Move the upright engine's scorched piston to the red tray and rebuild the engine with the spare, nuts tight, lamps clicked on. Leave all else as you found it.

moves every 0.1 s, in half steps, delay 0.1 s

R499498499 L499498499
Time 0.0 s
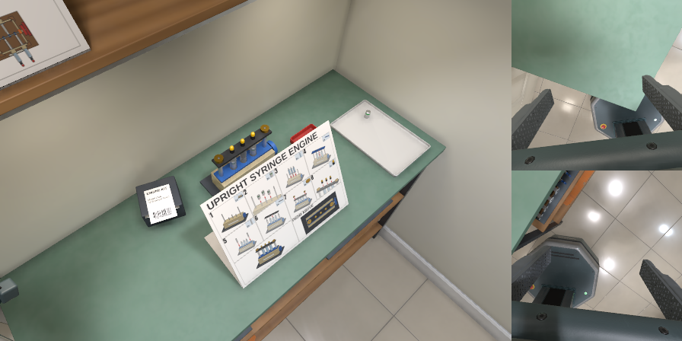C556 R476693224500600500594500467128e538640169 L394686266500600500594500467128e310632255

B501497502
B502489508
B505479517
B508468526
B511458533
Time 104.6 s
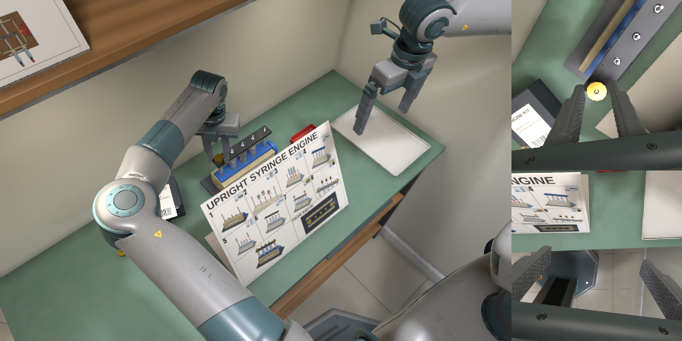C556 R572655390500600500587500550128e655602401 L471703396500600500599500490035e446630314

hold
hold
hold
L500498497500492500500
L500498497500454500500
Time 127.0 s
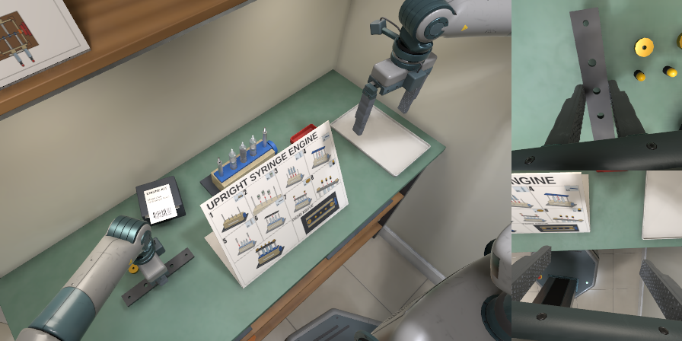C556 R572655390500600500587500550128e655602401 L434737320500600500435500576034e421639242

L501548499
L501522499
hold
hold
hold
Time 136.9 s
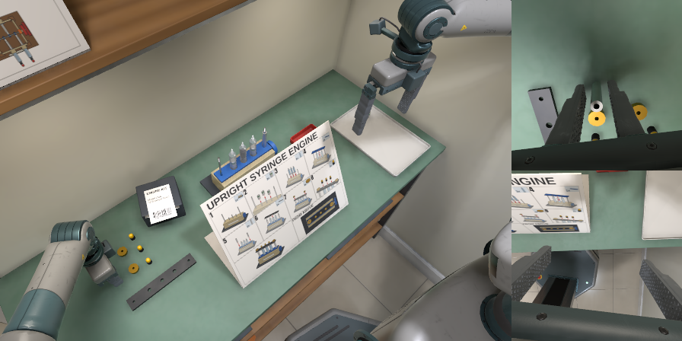C556 R572655390500600500587500550128e655602401 L401739321500600500435500576033e420642243

L504470499
L503444500e501476496
L501414499
L507402504
L518410513
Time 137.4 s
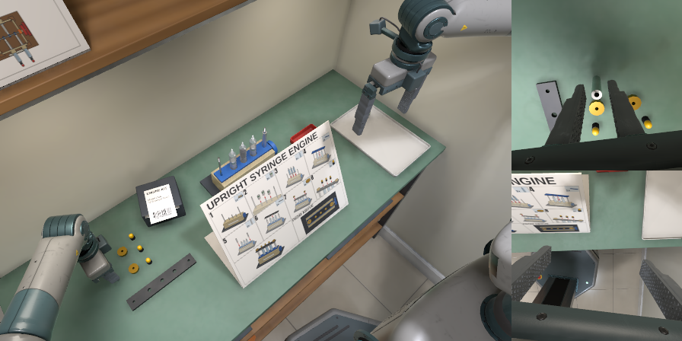C556 R572655390500600500587500550128e655602401 L402727321499600501435499576033e421637240

L534430531
L553448549
L571458568
L584460580e505472578
L592458589e509464588
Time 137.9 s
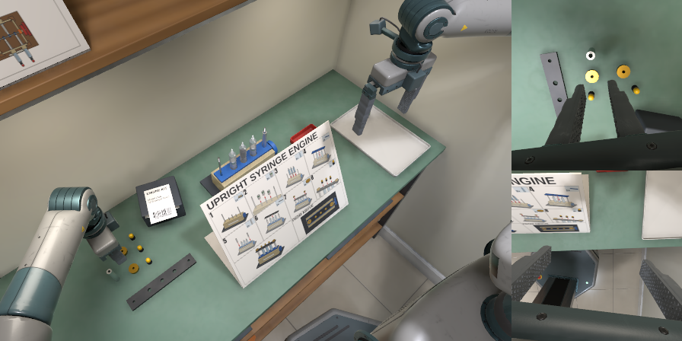C556 R572655390500600500587500550128e655602401 L411716331499600500435500576033e421633246

L595456592
L595458592
L595458592
L594458590
L594458590e530472600
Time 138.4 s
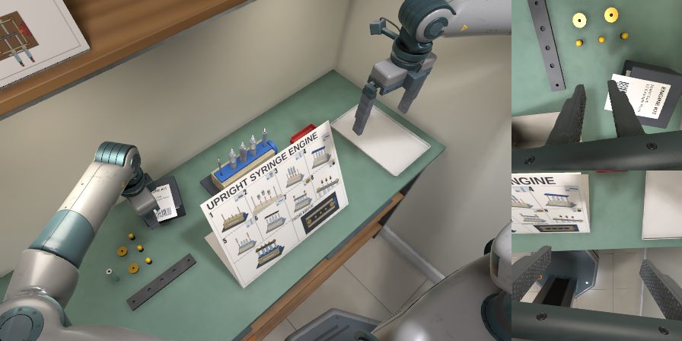C556 R572655390500600500587500550128e655602401 L431707351499600500435500576033e424626265

L594458590e537470604
L595458592e543470604
L597460590e547476603
L595464592e553478603
L595470592501500499500
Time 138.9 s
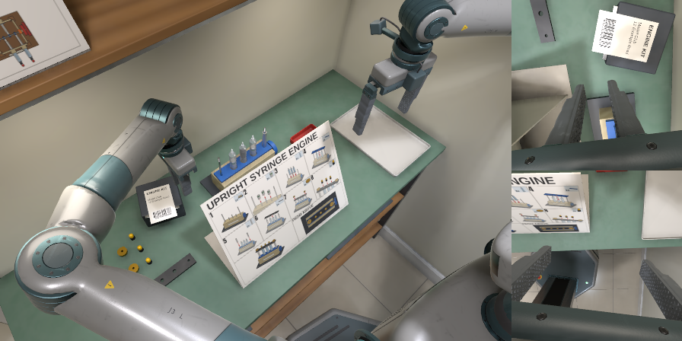C556 R572655390500600500587500550128e655602401 L451698371499600500435500576033e432620287

L597480593
L598492594
L598500594
L598504594
L597504593
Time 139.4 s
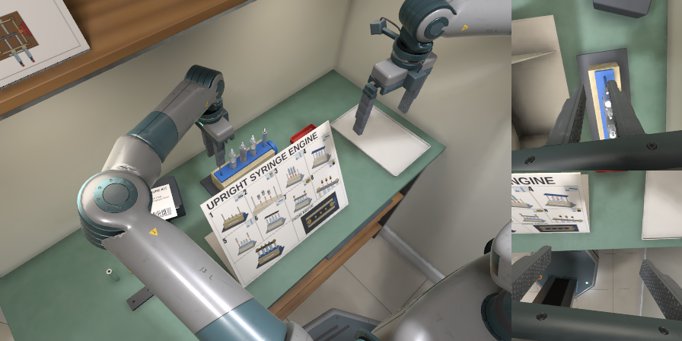C556 R572655390500600500587500550128e655602401 L475696395500600499435501576033e449618314

L597504593e595510597
L597504593e602516596
L597504593e611520593
L595506592
L584504580
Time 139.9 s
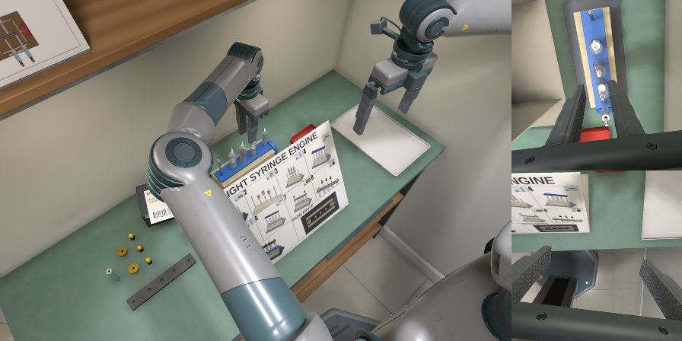C556 R573655390500600500587500550128e655602401 L494697414500600499435501576033e466621331

L564502561
L538502535
L516500515
hold
hold
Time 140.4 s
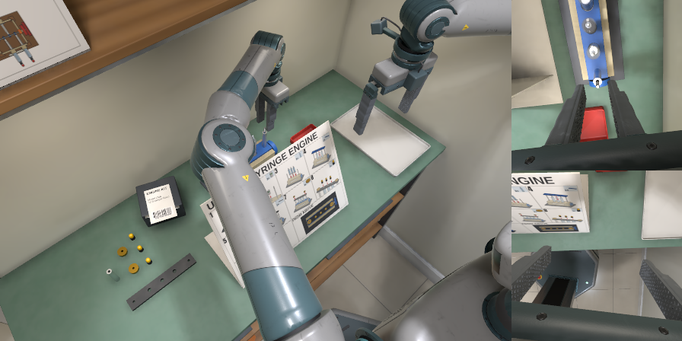C556 R573655390500600500587500550128e655602401 L505698424500600500435500576033e483625342

hold
L500498497
hold
hold
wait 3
L499508496
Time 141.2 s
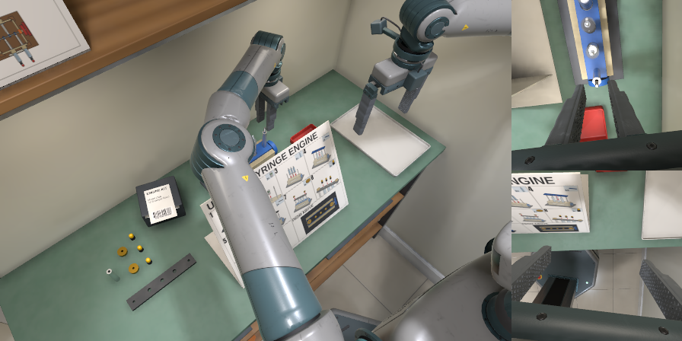C556 R573655390500600500587500550128e655602401 L505698425500600500435500576033e483625342

L499522496
L499546496
L499566496
L499580496
L500580497
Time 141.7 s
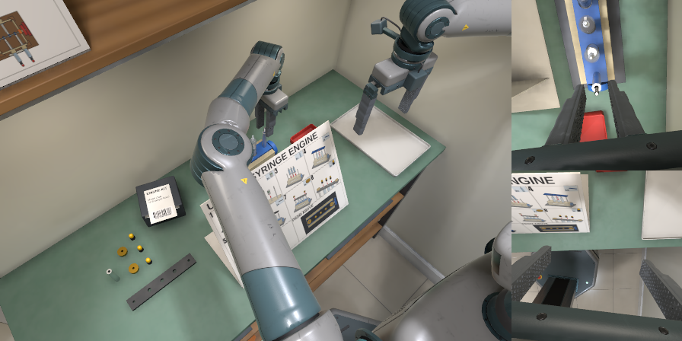C556 R573655390500600500587500550128e655602401 L504706424500600500435500576033e483629342

L500566497
L500544497
L500524497
hold
hold
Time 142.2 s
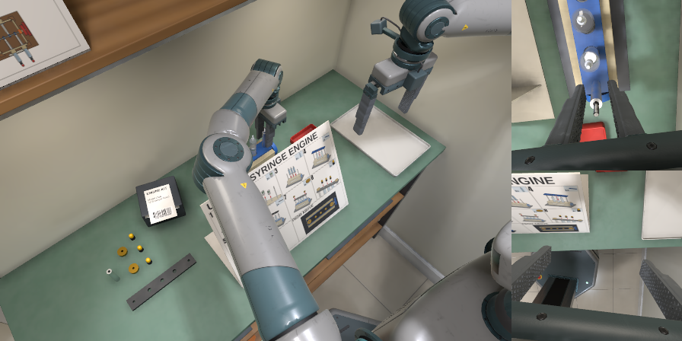C556 R573655390500600500587500550128e655602401 L504718425500600500435500576033e482636343

L499498496500500500475
hold
hold
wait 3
L499482496
L499462496
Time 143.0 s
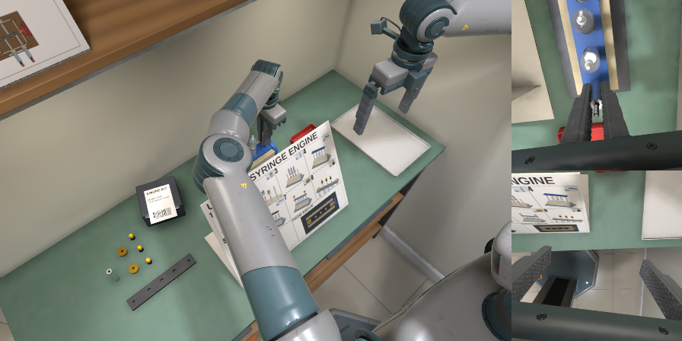C556 R573655390500600500587500550128e655602401 L504718425500600500435500576013e482636343

L500426497
L499398496
L500380494
L499382496
L493402490
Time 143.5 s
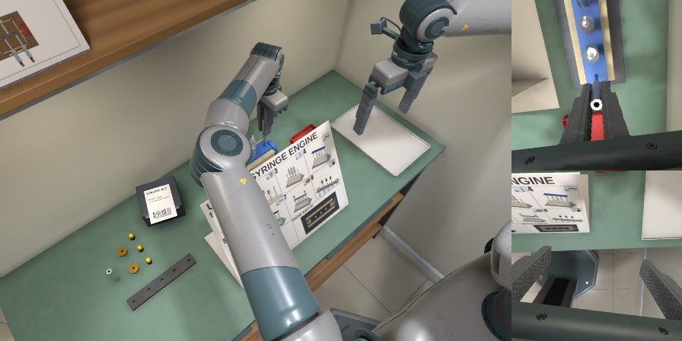C556 R573655390500600500587500550128e655602401 L504700425500600500435500576013e483625341

L482426482
L460456469
L442480456
L421494441e423484449
L406502430
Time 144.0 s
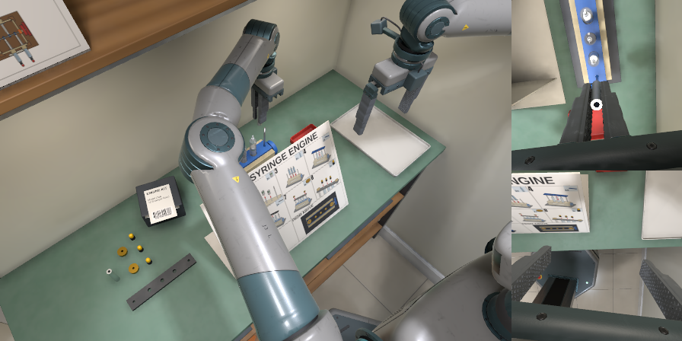C556 R573655390500600500587500550128e655602401 L499688421500600500435500576013e477619337

L398502421
L395502418
L394504420
L394506420
L394506420
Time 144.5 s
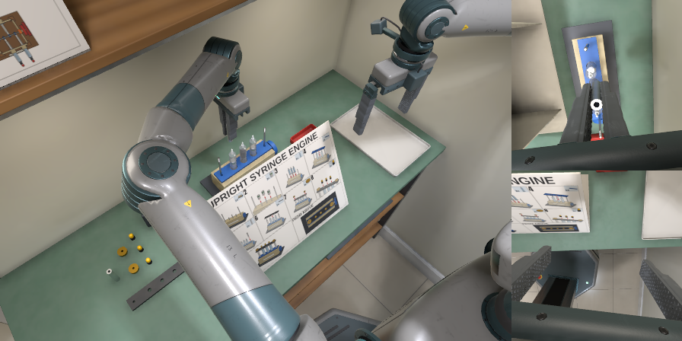C556 R573655390500600500587500550128e655602401 L477689405500600501435499576013e457617321

L394504420
L394502420e439504422
L394504420e445504422
L396506420
L396508420
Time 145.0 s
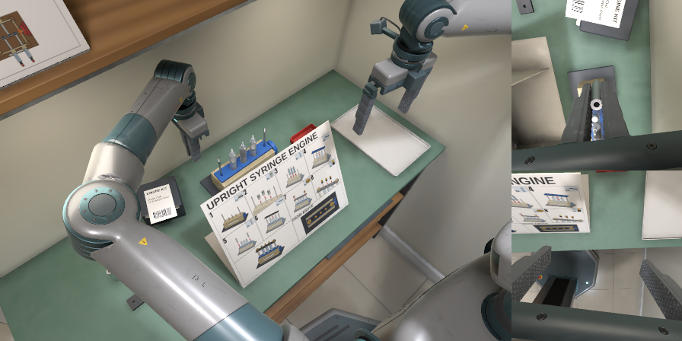C556 R572655390500600500587500550128e655602401 L451691386500600501435500576013e439618299

L398516418
L401522418
L403534418
L408542420e467526431
L412552418
